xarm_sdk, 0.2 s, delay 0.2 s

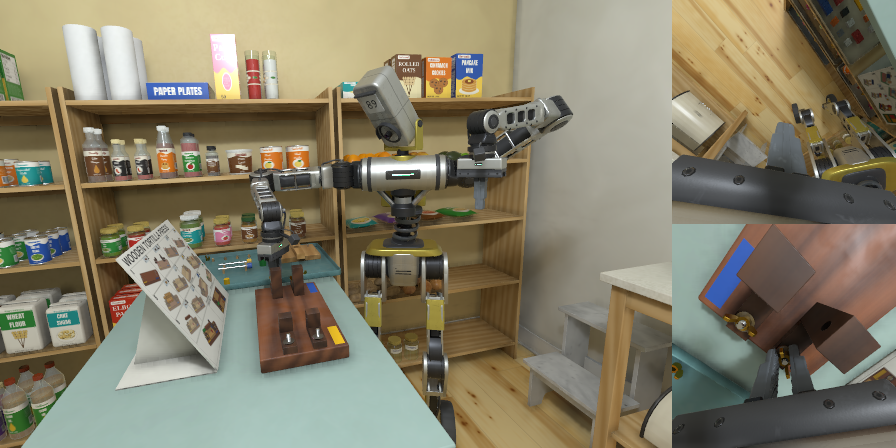R 387 -382 67, 0 0 -100, 99 -15 0, 15. L 380 200 288, 0 0 -100, -48 -88 0, 0. Base. Camera 1345 4 439, -96 -19 -20, -19 98 -4
right.set_servo_cartesian([386.8, -382.0, 67.5, 179.9, -0.2, 81.4])
right.set_gripper_position(114)
left.set_servo_cartesian([379.9, 200.3, 287.6, -179.9, 0.0, -28.4])
left.set_gripper_position(0)
base.move(0.0, 0.0, 0.0)

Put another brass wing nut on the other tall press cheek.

right.set_servo_cartesian([386.1, -382.8, 67.5, 180.0, -0.2, 81.4])
right.set_gripper_position(354)
left.set_servo_cartesian([380.0, 200.0, 287.6, -179.9, 0.0, -28.4])
